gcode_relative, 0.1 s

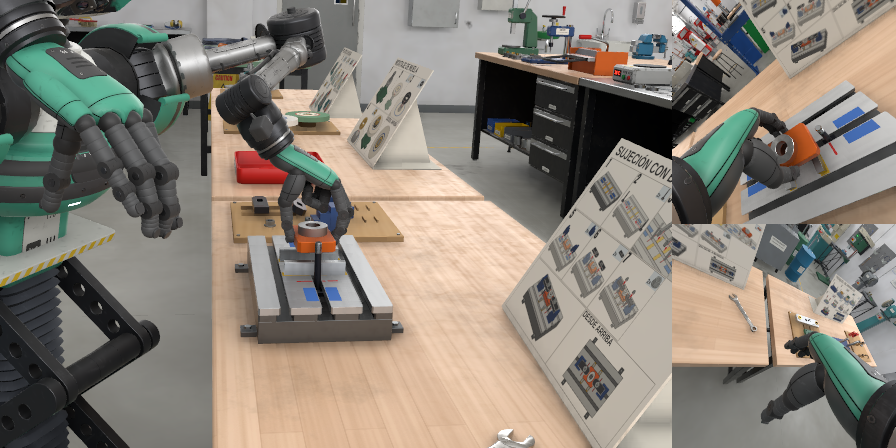R 468 -400 258, 0 1 -100, 100 0 0, 96, tips 15 -12 123, 21 106 124, 4 106 125, -13 107 122, -28 104 102. L 432 130 91, 1 -2 -100, -86 -51 1, 50, tips 15 -14 124, 24 -79 125, 7 -79 125, -11 -42 56, -22 -42 51. Base. Camera 880 -943 437, -34 90 -27, 93 37 4

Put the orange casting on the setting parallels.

T2 G91 G1 X0.0 Y0.1 Z-0.5 A0.2 B0.1 C0.0 S34.7
